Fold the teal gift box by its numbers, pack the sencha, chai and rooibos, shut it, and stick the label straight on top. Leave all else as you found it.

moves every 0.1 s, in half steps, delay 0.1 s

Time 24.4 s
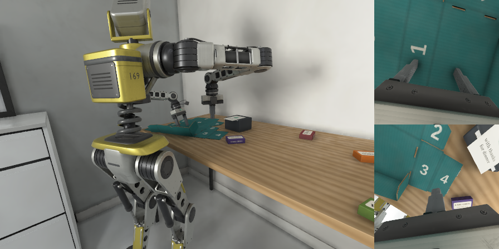C515 R535554491500600500600500502000e573484433 L491577542529594482446500416089e409511529

R572528469498582496500
R562550472494566489500
R547576478489538479500
R529570487489516479500e492522527
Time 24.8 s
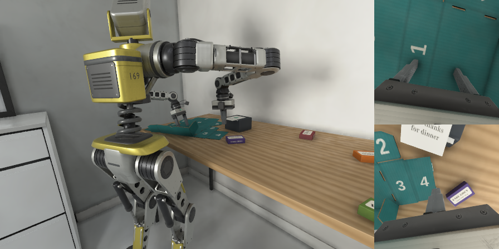C515 R549563484506600497586493450000e575487422 L491577542529594482446500416089e409511529

R514540493494506488500e494510519
R506516499e497502508
hold
hold
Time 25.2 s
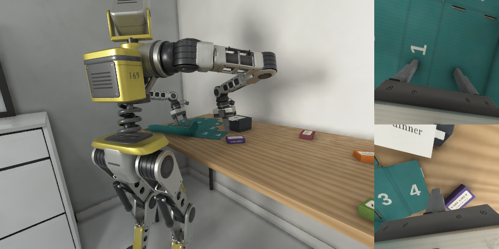C515 R552571482513599492583484446000e574490426 L491577542529594482446500416089e409511529

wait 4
R502502504
hold
hold
R501504502
R504520507
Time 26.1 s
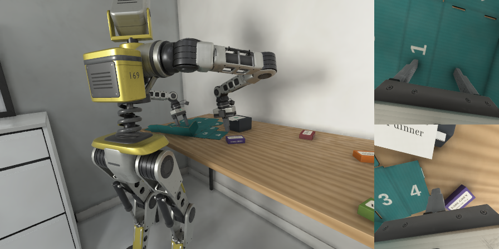C515 R552571483513599492583484447000e574490426 L491577542529594482446500416089e409511529

R506534512498498501500
R505534509
R500526504
R496518505
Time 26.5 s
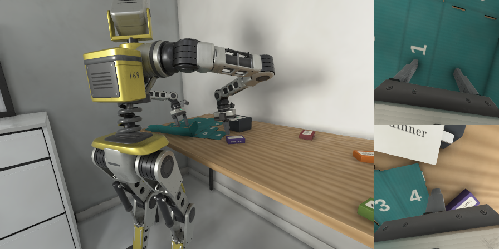C515 R553576484513599491584484448000e573493429 L491577542529594482446500416089e409511529

R492512506
R489506508
R486502512
R484502513
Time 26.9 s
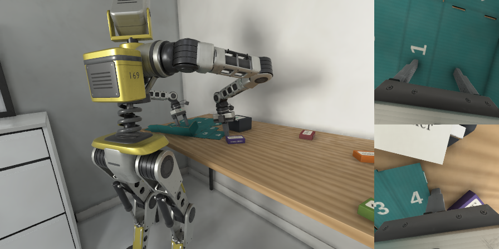C515 R552578485514599491584484447000e572494430 L491577542529594482446500416089e409511529

R489502508500500500500
R490494507
R490486507
R490476507
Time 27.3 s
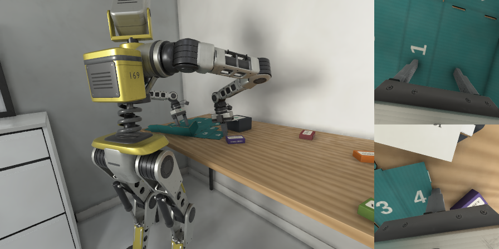C515 R550578486514599491583483448000e572495432 L491577542529594482446500416089e409511529

R488468511
R479462516504500507500
R472456519508500511500
R462454527510498515500e504482498
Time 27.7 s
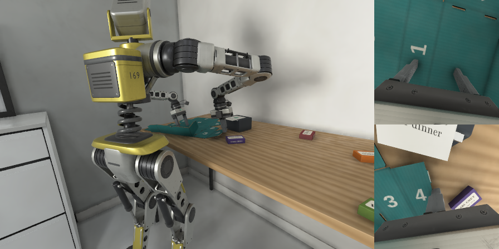C515 R549572487514599491583484447000e572492432 L491577542529594482446500416089e409511529

R460460528511498517500e504482498
R488472511511500517500
R519486497506500512500
R512496532496500493500
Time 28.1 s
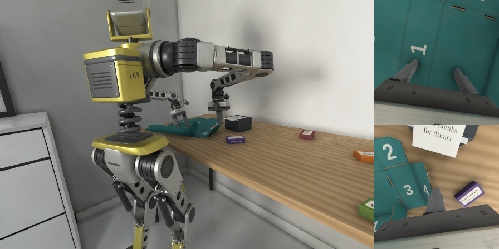C515 R544563490504600498585495447000e574488429 L491577542529594482446500416089e409511529

R488506581486500478500
R487514608488500481500
R504520606
R520532586e456514566
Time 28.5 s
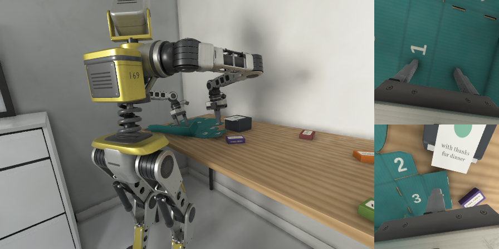C515 R544563504513599492584485448000e567490445 L491577542529594482446500416089e409511529

R526540568
R521548541504500503500
R513552516505500504500
R509542504505500504500
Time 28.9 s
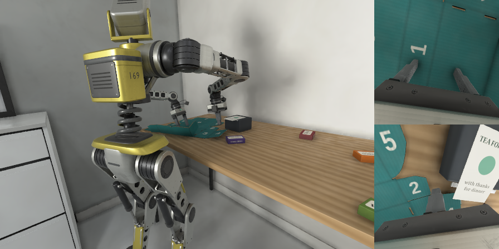C515 R548571518512599492584485447000e559494456 L491577542529594482446500416089e409511529

R504530503505500504500
R497520504
R494512505
R491506509
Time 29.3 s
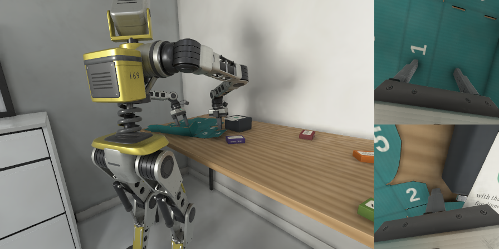C515 R549578518509599495584489447000e558498456 L491577542529594482446500416089e409511529

R488504511
R485504510
R489502508
R490494507
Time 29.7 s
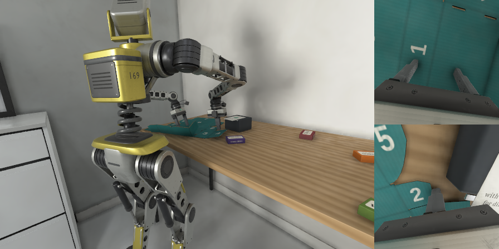C515 R547579520510599494584489447000e556499457 L491577542529594482446500416089e409511529

R490486507
R489476508
R485470510502498504500
R478464514503498505500
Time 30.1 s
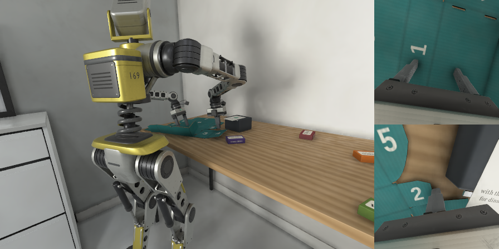C515 R547576520511599494584488447000e557497457 L491577542529594482446500416089e409511529

R473462517504500507500
R465462520506500512500e504480503
R458466527509498518500
R449474531511498521500
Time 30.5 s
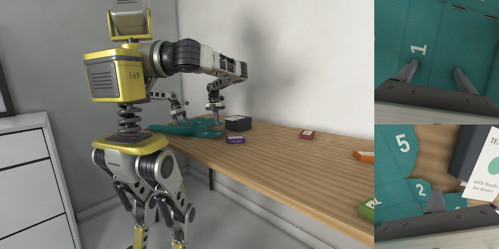C515 R544567522507600496584492446000e558493457 L491577542529594482446500416089e409511529

R443486537514500522500
R441502538515500524500
R443512537514498527500
R448518534515500524500
